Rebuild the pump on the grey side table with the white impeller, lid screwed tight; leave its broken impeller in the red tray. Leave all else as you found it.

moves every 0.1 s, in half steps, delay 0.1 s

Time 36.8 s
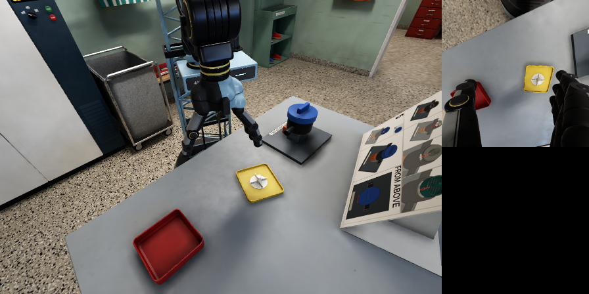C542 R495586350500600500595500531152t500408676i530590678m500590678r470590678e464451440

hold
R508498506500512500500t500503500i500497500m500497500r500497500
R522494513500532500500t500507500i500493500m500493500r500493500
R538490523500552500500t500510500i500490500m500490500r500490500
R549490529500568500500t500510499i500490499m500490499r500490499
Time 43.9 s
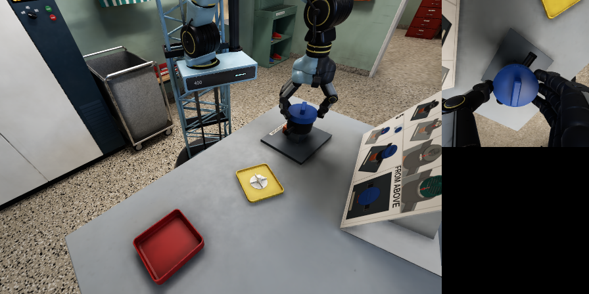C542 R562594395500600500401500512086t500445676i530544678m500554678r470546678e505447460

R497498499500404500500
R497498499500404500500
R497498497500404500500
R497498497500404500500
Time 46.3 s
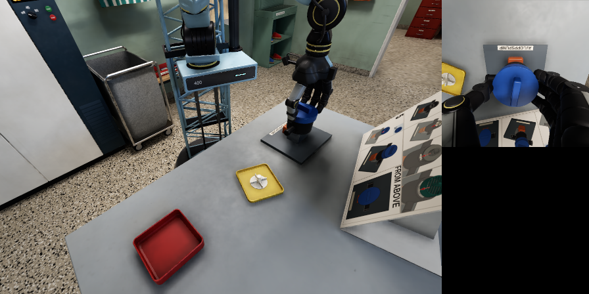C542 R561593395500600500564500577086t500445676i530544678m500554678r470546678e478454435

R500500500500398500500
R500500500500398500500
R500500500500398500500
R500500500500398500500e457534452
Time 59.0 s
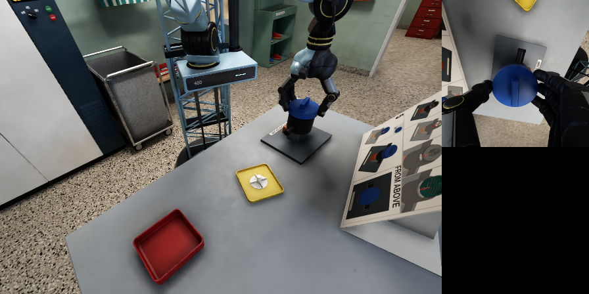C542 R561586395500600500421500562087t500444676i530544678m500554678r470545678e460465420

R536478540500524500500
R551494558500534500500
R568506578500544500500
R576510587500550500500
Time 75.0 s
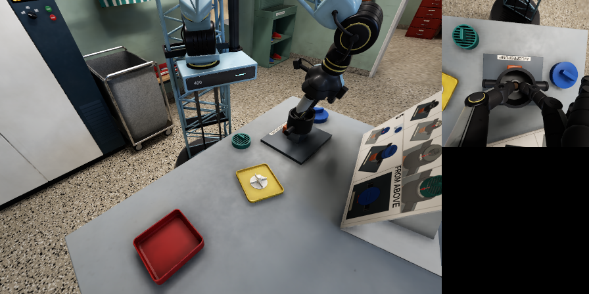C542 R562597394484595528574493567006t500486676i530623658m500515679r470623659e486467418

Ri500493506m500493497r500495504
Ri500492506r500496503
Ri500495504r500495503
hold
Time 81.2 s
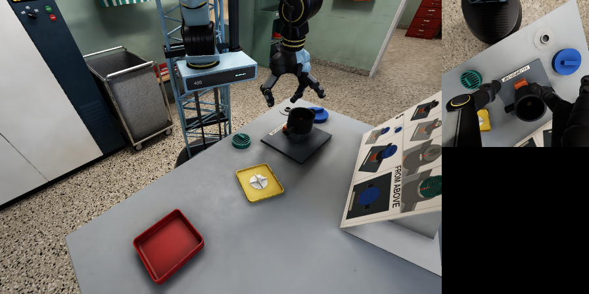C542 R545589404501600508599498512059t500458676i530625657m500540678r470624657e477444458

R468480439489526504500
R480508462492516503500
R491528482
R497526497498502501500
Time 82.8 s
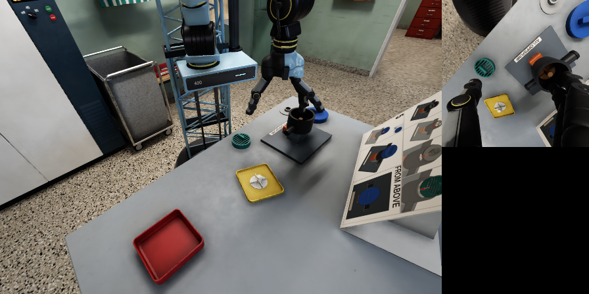C542 R539589392500600500600500495152t500411678i530594677m500586680r470624657e477444456

Rt500496498
Rt500498499
R500510500
R502528499
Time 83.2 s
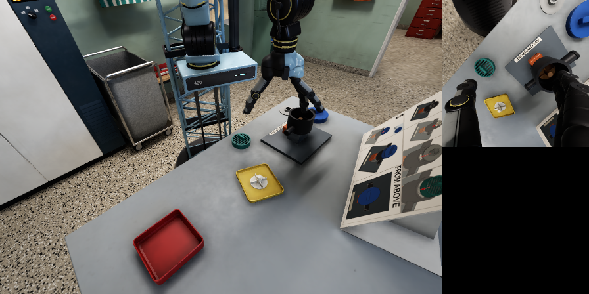C542 R539589392500600500600500495152t500407676i530591678m500590678r470624657e477445455

R504542499
R503546501
R501538502
R499526503
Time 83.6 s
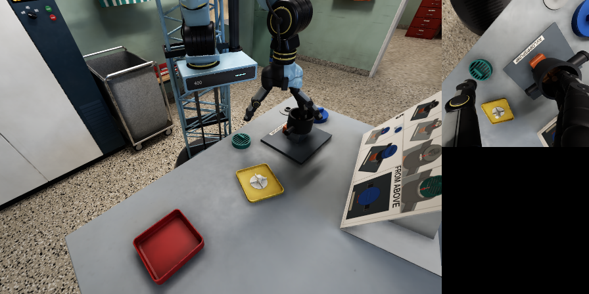C542 R539598392500600500600500495152t500407676i530591678m500590678r470624657e479447449

R499520498
R500518500
R500516500i500498501
hold
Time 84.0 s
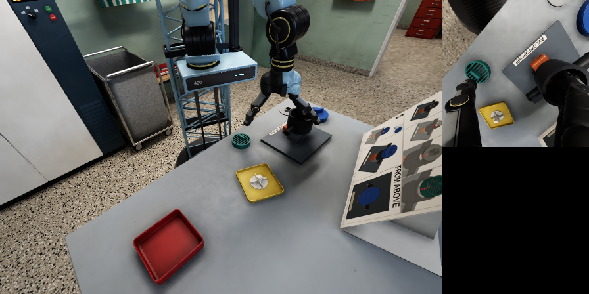C542 R539602392501600500600499495152t500407676i530592677m500592678r470624657e480448446

Ri500497501
Rm500498500
Ri500496501
hold
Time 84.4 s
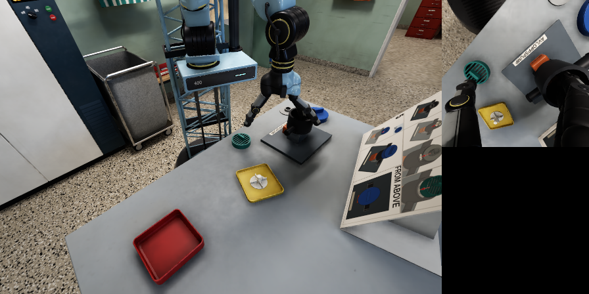C542 R540602392501600500600499495152t500407676i530592677m500591677r470624657e480449446

Ri500496502
Rm500498501
R498496501
R498486501
R498478501i500496502
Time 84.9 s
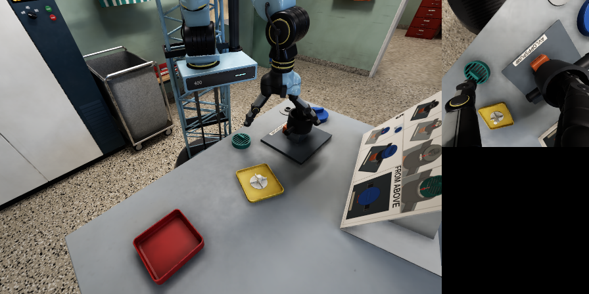C542 R539601392501600500600499494152t500407676i530591678m500591678r470624657e479448447

R500474500m500498501
R500472500i500497501m500499501
R500468500
R500462500i500499500
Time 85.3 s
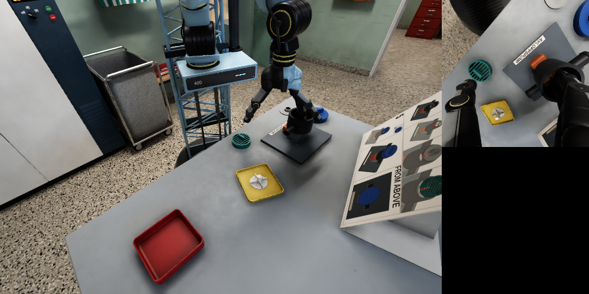C542 R539597392500600500600500495152t500407676i530589679m500589678r470624657e479447450

R500456500i500501499
R500464500i500502499
R500482500i500503499m500501500
hold
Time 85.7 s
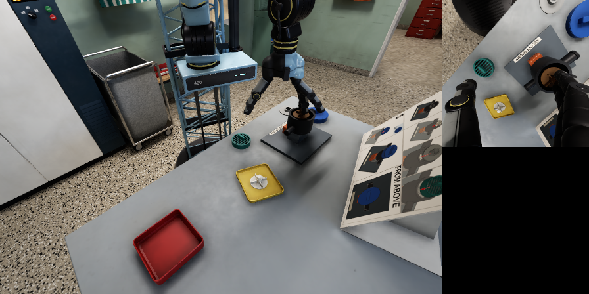C542 R539588393500600500600500495152t500407676i530588679m500590679r470624657e478444456

R499500498i500503499
hold
Rm500499500
hold
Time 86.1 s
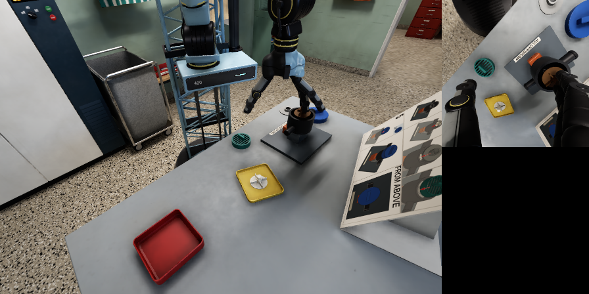C542 R539588392500600500600500495152t500407676i530590678m500591678r470624657e478444456

hold
hold
Ri500501499
R497492499
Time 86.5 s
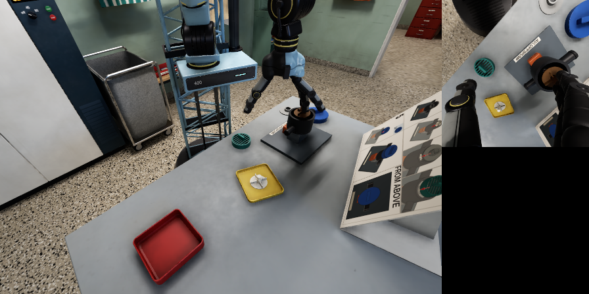C542 R539588392500600500600500495152t500407676i530590678m500590678r470624657e478444456

R491476493
R481466481i500501500
R463478467m500500499
R444496450e476506481
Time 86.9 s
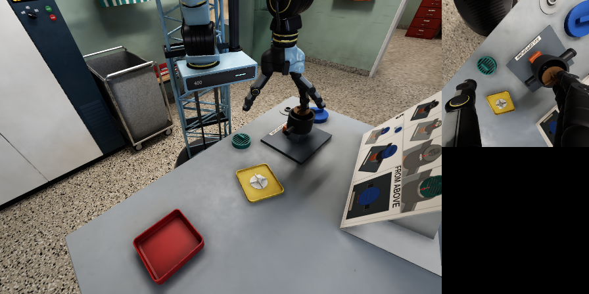C542 R538584391500600500600500495152t500407676i530591678m500590678r470624657e477443459

R422508430
R409512418
R405514413
R405512413i500499500
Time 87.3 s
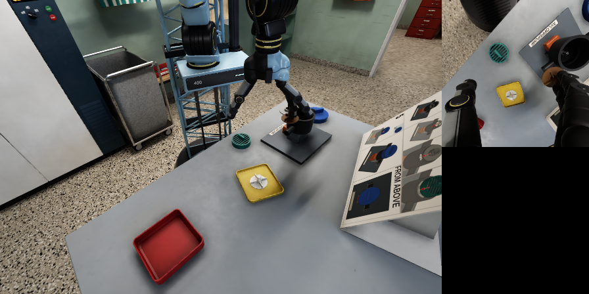C542 R523585377501600500600499495152t500407676i530592678m500590678r470624657e471445453

R405512413499500503500
R404512415m500501501
R405512413i500499501
R403510414
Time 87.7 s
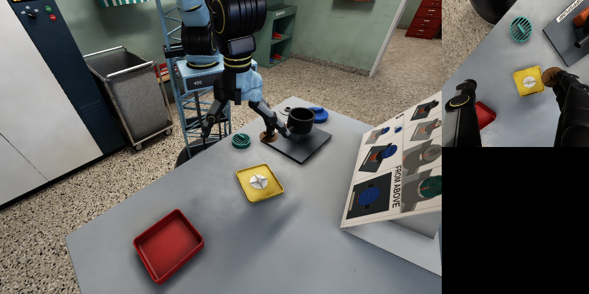C542 R502588357500600501600500495152t500407676i530591678m500591678r470624657e462451440

R405512413
R406512415m500499500
R405512413e450540450
R405512413
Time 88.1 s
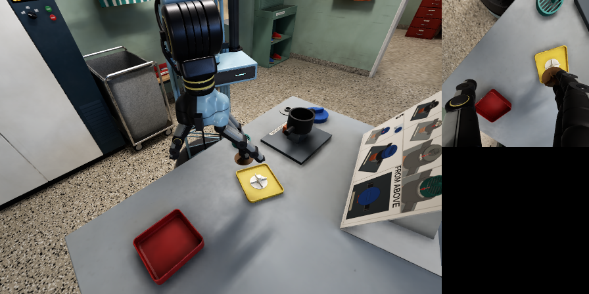C542 R483590339500600501600500495152t500407676i530590679m500590679r470624657e452459430

R403512414
R405512413
R406512415i500500499
R408512414m500501499
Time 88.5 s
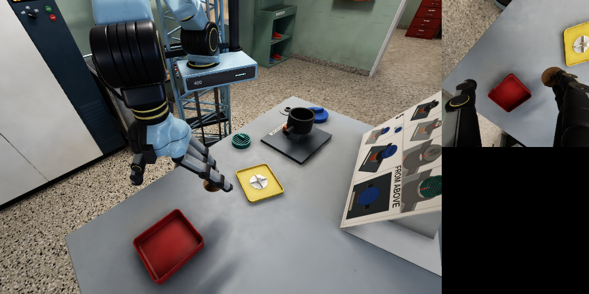C542 R465592323500600501600500495152t500407676i530590679m500590678r470624657e445467421

R408512416
R418512425i500501500
R436518440i500501500
R455524459
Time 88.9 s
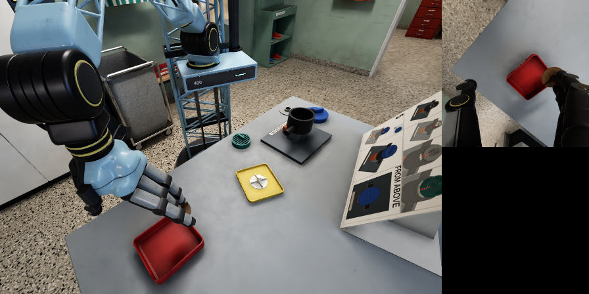C542 R445595304500600501600500495152t500407676i530591678m500591678r470624657e437482409

R477534478
R493536492
R500522500
hold
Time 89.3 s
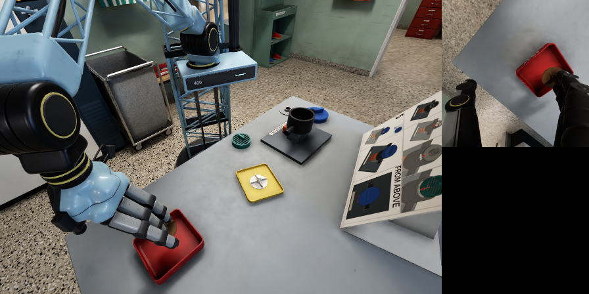C542 R441602299500600501600500495152t500407676i530591678m500591678r470624657e435486405

Rm500500501
hold
R502500499
hold
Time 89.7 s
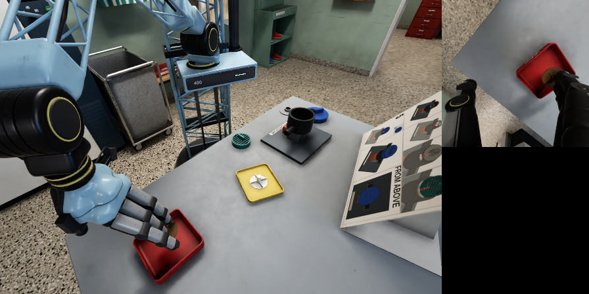C542 R441602300500600500600500495152t500407676i530591678m500591678r470624657e436486406

hold
R500520500m500499500
R500540500i500499501
R500558500
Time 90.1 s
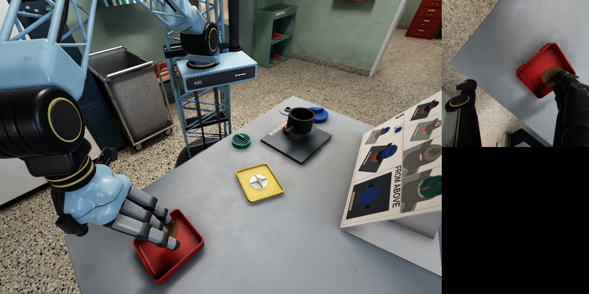C542 R441604300500600500600500495152t500407676i530591678m500590679r470624657e435488404

R500560500
R501548502m500500499
R500530500m500501499
R500518500
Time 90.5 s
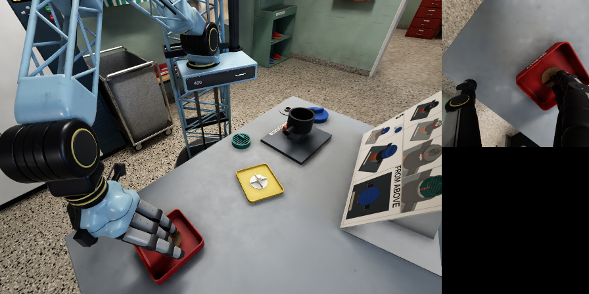C542 R441615299500600500600500495152t500407676i530590679m500589678r470624657e435492401

R498514501
R500510500
Ri500500499
hold
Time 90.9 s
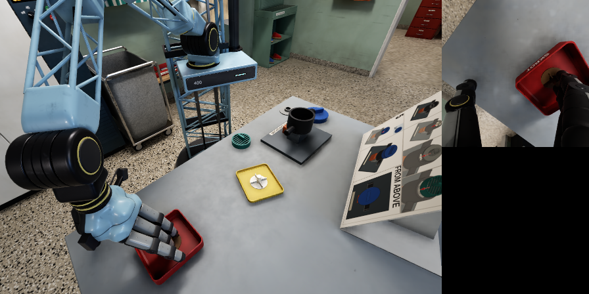C542 R441617299500600500600500495152t500407676i530590679m500591677r470624657e435492401

hold
Ri500502499
Ri500506497
Ri500515493
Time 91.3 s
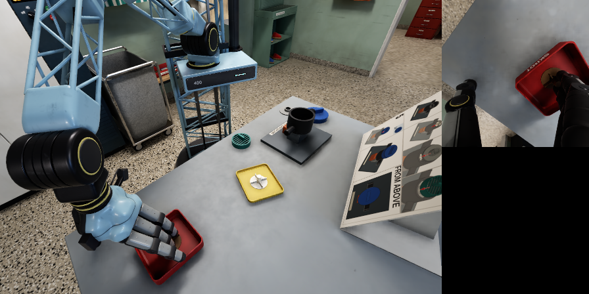C542 R441617299500600500600500495152t500407676i530592677m500591677r470624657e435492401

Ri500524488m500499501
Ri500523487
Ri500516489
Ri500511491
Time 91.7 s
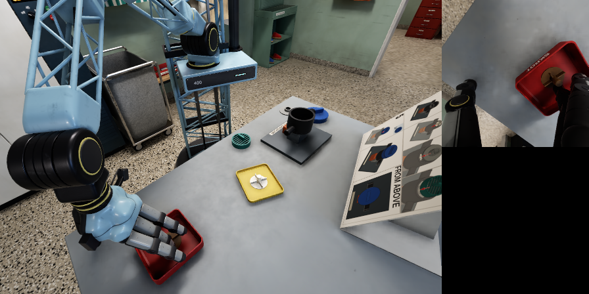C542 R441617299500600500600500495152t500407676i530618663m500591678r470624657e435492401

Ri500506494
hold
R500486500t500504500i500502498m500497500
R500460500t500507500m500493500
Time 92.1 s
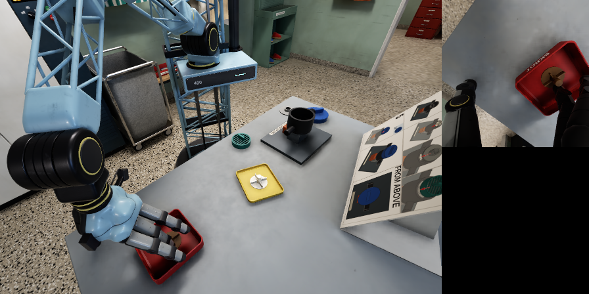C542 R441617299500600500600500495152t500407676i530623658m500590678r470624657e435492401

R501436502t500509500m500491500
R501426504t500510499m500490499e499472522
R513436508500496500500t500510499m500490499
R532456518502490499500t500508500m500490500
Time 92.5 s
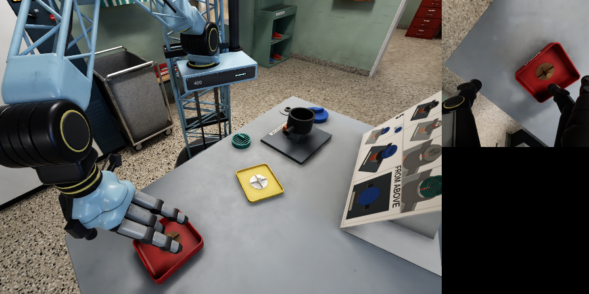C542 R442603300500600500600500496132t500421676i530625657m500576678r470624657e435486406

R560476532502484499500t500507500m500490500
R585490546501478497500t500506500m500489500
R603494557499472498500t500507500m500489500
R611494562499470498500t500507500m500489500
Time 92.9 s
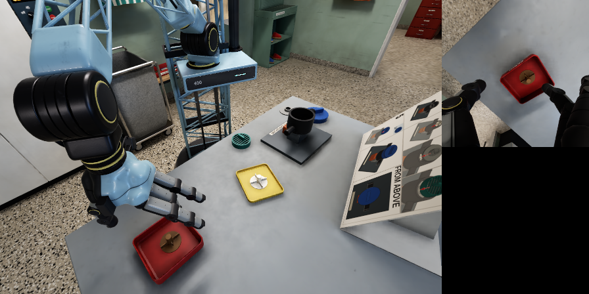C542 R457600309501600500599499510112t500428676i530625657m500563678r470624657e440478411

R616494563501468497500t500508499m500489500
R614496563503468497500t500508499m500489500
R616494563503468497500t500509500m500489500
R616494563501468497500t500509500m500488500
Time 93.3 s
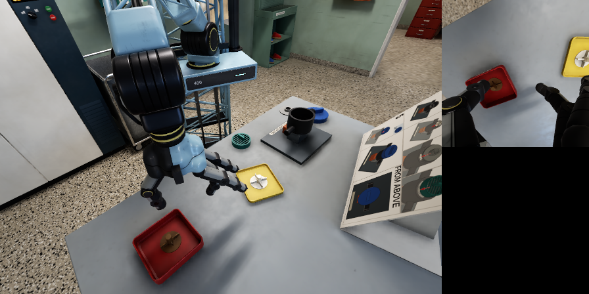C542 R481599322502600501594498533090t500437676i530625657m500550678r470624657e447471416

R616494563501468497500t500509500m500488500e527478516
R614496563503470497500t500509500m500488500
R613496561503470497500t500509500m500488500
R613496561503470497500t500510500m500488500
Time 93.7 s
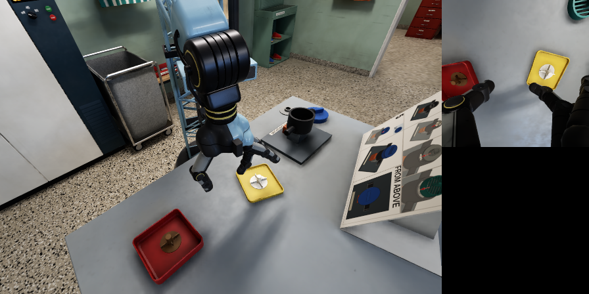C542 R504598336503600502585497553065t500447676i530625657m500536678r470624657e454467419

R601498555501472497500t500511500m500489500
R579502544501478497500t500511500m500490500
R553514528501486497500t500512500m500495500
R529532515502492499500t500512500m500496500
